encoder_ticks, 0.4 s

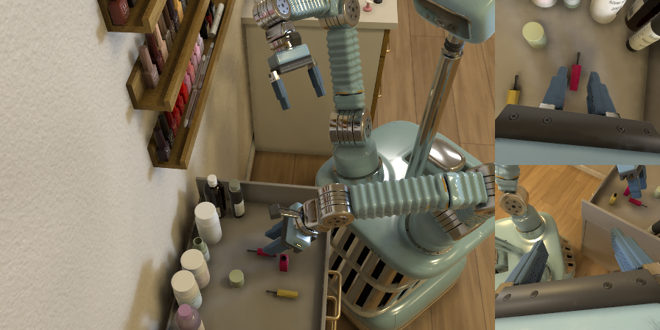R joints -33 -25 -13 97 16 88 114, 285 -171 224, 15 73 -67, 99 -10 12, 94. L joints -1 15 29 97 -17 44 167, 542 23 60, 43 -43 -79, -71 -71 0, 32. Torso joints 255. Camera 890 519 1101, -33 -54 -78, -80 59 -7
1667,1767,1898,3155,2234,3050,3341,94,2041,2215,2383,3153,1855,2550,3951,32,255

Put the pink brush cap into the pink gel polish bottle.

1667,1767,1898,3155,2234,3050,3341,94,2041,2219,2381,3157,1852,2542,3952,32,255
